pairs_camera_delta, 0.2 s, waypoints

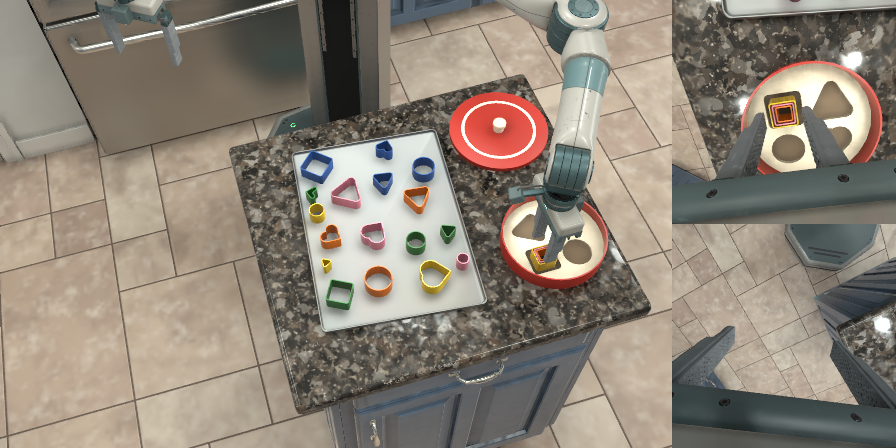R -406 -371 1738, 6 53 84, 94 25 -22, 128. L 418 41 1614, 6 54 84, -26 -81 53, 49. Base. Camera 1481, -6 -53 -84

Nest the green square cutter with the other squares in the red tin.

R: position x=+0 y=+0 z=+0 rotation rx=-0.1 ry=+0.0 rz=+0.0 | L: position x=-84 y=+9 z=-21 rotation rx=+0.5 ry=+3.5 rz=+5.6 grip=+10
